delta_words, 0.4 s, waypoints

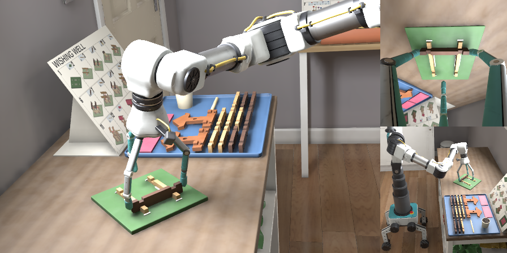R -143 539 1002, -13 97 21, -99 -12 -8, 129, tips 0 -74 200, 66 40 200, -53 31 201. Base. Camera 1383, -4 38 92, 100 10 0

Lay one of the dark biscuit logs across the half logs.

R left 1 down 3 close 15t500510501i488487502m500500500 B500500500
